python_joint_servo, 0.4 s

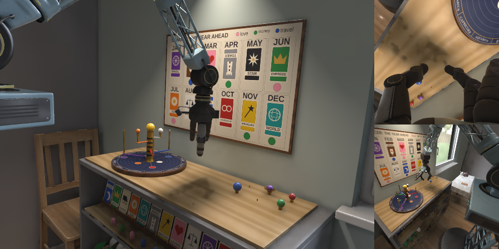R joints 14 46 -5 101 7 34 -60, 701 -208 1036, 0 0 -100, 81 58 0, 39, tips 0 -33 176, 30 123 159, 0 30 178, -30 125 157. Torso joints 716. Camera -181 -782 1301, 80 58 -16, 59 -80 5
arm.servo_j([0.244, 0.798, -0.095, 1.768, 0.129, 0.586, -1.040])
arm.gripper.move(0.039)
arm.move_thumb(0.000, -0.033, 0.176)
arm.move_index(0.030, 0.123, 0.159)
arm.move_middle(0.000, 0.030, 0.178)
arm.move_ring(-0.030, 0.125, 0.157)
torso.move(0.716)

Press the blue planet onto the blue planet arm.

arm.servo_j([0.387, 0.903, -0.077, 1.627, 0.108, 0.614, -1.144])
arm.gripper.move(0.040)
arm.move_thumb(0.000, -0.033, 0.175)
arm.move_index(0.030, 0.125, 0.156)
arm.move_ring(-0.030, 0.124, 0.157)
